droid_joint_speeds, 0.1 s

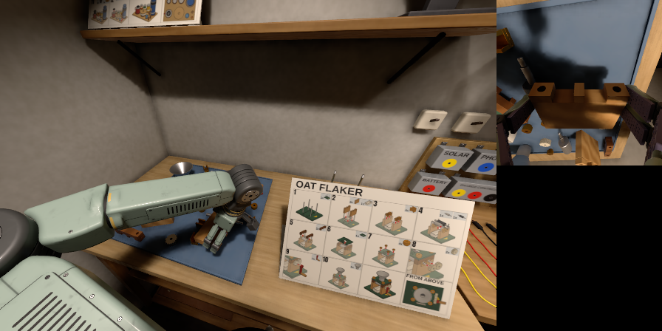R joints -75 109 81 138 87 95 49, 574 94 76, 14 33 -93, -92 39 0, 112. Torso joints 603. Base. Camera 245 1 552, 83 1 -56, 1 -100 0

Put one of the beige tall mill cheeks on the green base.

[0.32, -0.09, -0.25, -0.78, -0.54, 0.00, 0.31, 0.15, 0.000, 0.000, 0.000, 0.00]
